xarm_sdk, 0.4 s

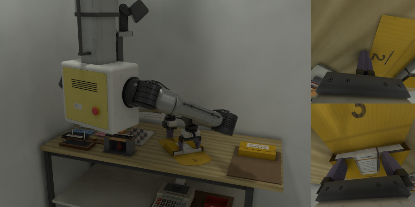R 503 -168 43, 9 13 -99, -84 55 -1, 92. L 627 43 19, 0 -1 -100, -55 -84 1, 0. Base. Camera -979 -1010 772, 78 57 -27, 59 -81 1
right.set_servo_cartesian([503.2, -167.8, 43.1, -179.6, 9.1, -123.2])
right.set_gripper_position(834)
left.set_servo_cartesian([626.9, 43.5, 19.4, 179.6, -0.2, -33.3])
left.set_gripper_position(0)
base.move(0.0, 0.0, 0.0)

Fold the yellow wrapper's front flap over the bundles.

right.set_servo_cartesian([505.3, -169.0, 33.8, -179.6, 9.0, -123.3])
right.set_gripper_position(835)
left.set_servo_cartesian([623.2, 37.2, 10.7, 179.7, -0.3, -33.3])
